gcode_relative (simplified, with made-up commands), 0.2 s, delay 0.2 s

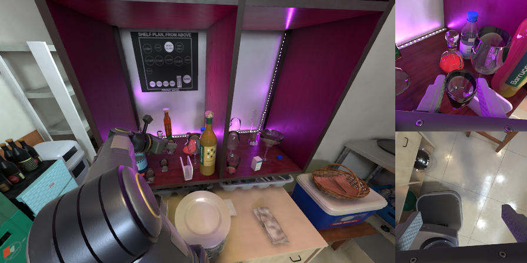R 333 -270 505, 17 -1 -99, 0 -100 1, 110. L 186 570 488, 80 31 -51, 35 -94 -1, 43. Base. Head 58 30. Camera 19 77 840, 47 73 -50, 84 -54 0

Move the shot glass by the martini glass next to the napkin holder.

T1 G91 G1 X-0.2 Y-0.4 Z0.0
T2 G91 G1 X0.8 Y-14.0 Z-34.3 A-0.1 B0.0 C2.6 S34.5
